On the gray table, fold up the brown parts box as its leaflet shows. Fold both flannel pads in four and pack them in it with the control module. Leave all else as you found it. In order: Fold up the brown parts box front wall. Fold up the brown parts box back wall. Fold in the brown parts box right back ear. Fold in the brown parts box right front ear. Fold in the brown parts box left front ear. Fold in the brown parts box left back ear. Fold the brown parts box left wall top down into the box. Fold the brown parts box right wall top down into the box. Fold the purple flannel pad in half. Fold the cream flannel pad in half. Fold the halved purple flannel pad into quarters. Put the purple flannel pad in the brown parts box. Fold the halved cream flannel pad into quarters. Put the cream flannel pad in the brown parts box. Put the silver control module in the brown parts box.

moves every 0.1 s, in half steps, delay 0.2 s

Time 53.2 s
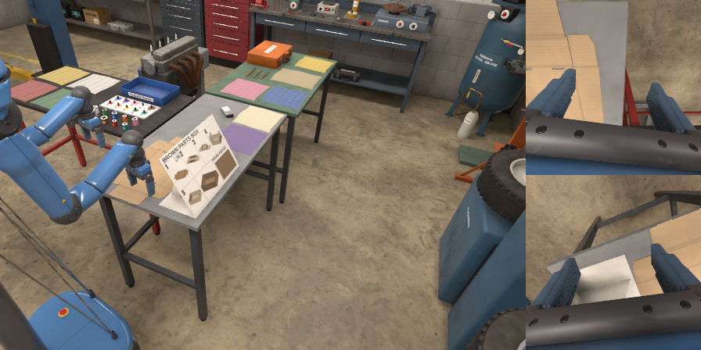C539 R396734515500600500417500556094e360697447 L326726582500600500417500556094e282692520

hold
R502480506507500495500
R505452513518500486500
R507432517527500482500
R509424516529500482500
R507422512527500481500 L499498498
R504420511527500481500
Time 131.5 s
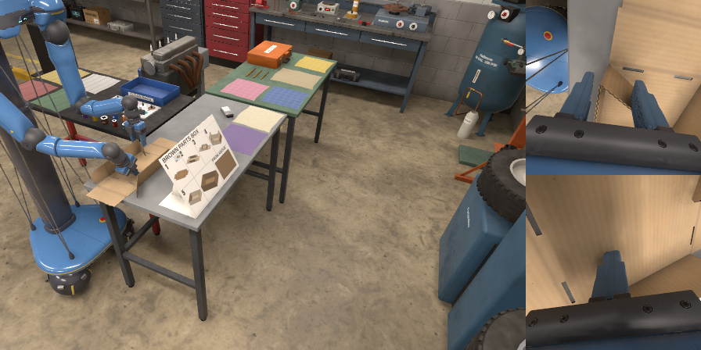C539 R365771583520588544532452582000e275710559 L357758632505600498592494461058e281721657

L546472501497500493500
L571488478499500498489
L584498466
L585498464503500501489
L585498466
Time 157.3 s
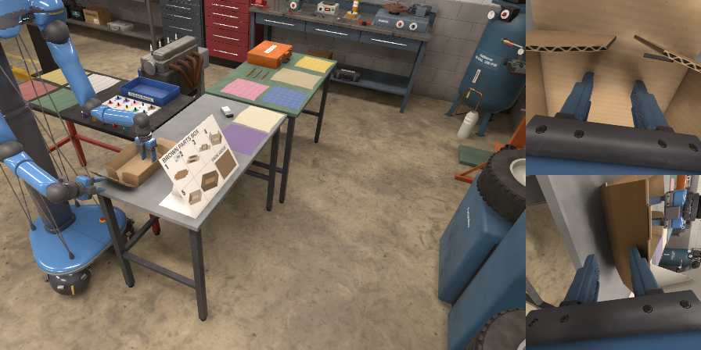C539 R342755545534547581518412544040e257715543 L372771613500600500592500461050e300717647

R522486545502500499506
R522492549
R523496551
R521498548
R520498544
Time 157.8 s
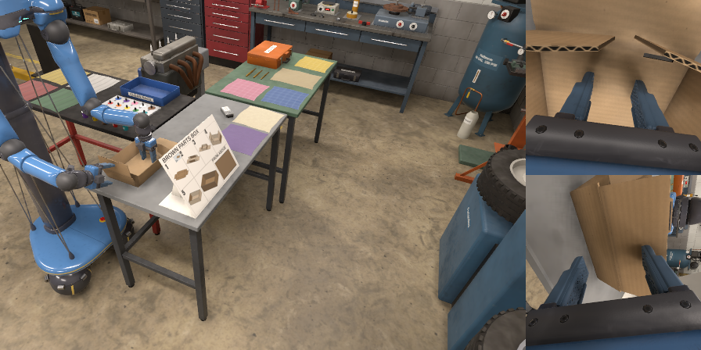C539 R348750559534547581518412543072e257716547 L372771613500600500592500461050e300717647

R518500540
R518502534
R516502528502500499500
R513500523
R508500514503500501500
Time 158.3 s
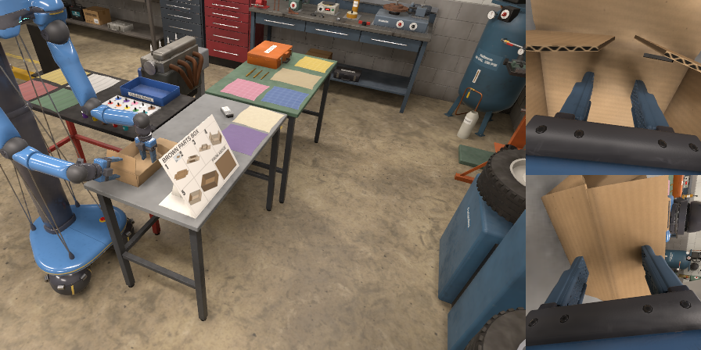C539 R352750570534547581518412543071e258716550 L372771613500600500592500461050e300717647

hold
R503502503500500500500
hold
hold
hold
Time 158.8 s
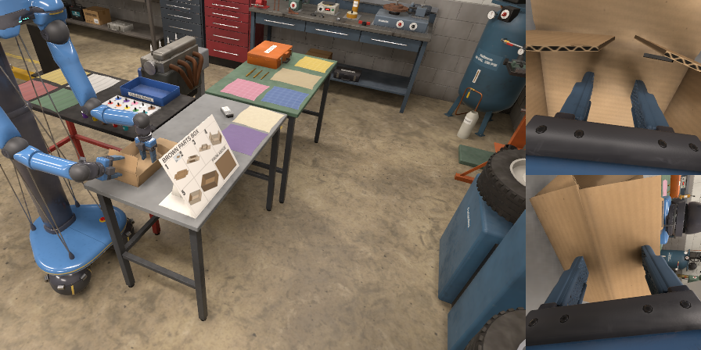C539 R353750572535545582518411542072e259716551 L372771613500600500592500461050e300717647

R503504501489500504497
R503508503478500509495
R504512505471500514500
R505514507469500515500
R505514507467500513496
R504514505467500513496
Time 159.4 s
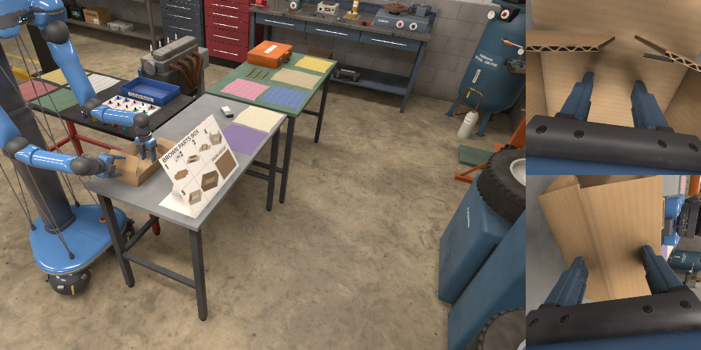C539 R354751573532558575523418553069e259716552 L372771613500600500592500461050e300717647

R504514505469500515500
R503514503469500515497
R503514503470500512500
R503514501472500511497
R503518501473500513500
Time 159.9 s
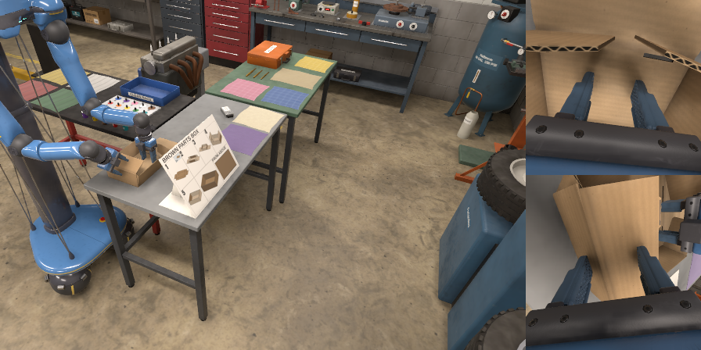C539 R354754574523581554532441574061e263715555 L372771613500600500592500461050e300717647

R503520501475500512500
hold
R503514503494500502500
hold
hold
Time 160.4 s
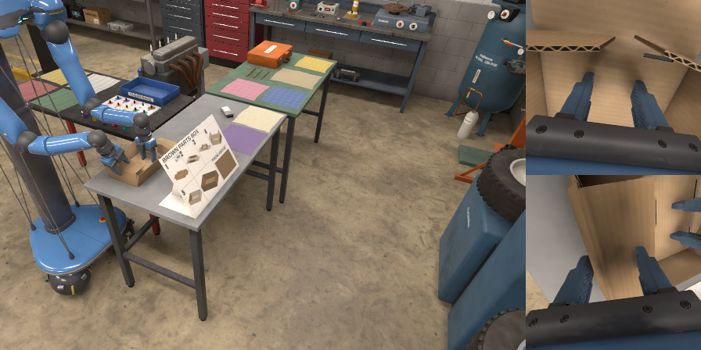C539 R354755574516592536536461585058e267714558 L372771613501600500592500461050e300717647

hold
R502506499506500500497
R500498496516500496500
R500494494522500491500
R499494492524500490500
